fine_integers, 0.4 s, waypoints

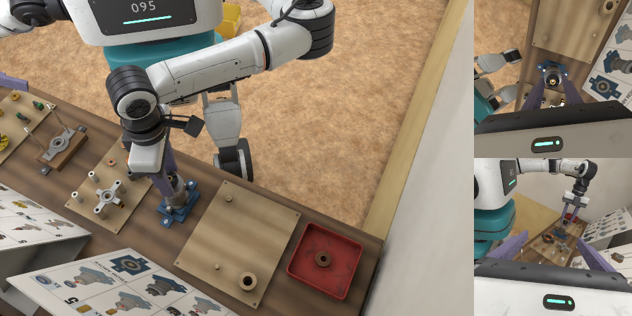R 304 -285 223, 20 91 -36, 98 -17 11, 128. L 451 0 116, 0 0 -100, 98 -19 0, 45. Camera 842 119 788, -53 3 -85, 14 99 -6
30412,-28468,22344,-15975,-14517,-12094,12800,45063,10,11640,-24171,-20021,13,4470

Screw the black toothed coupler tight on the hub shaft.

30411,-28467,22345,-15975,-14517,-12095,12800,45029,15,11593,-24157,-20043,9,9
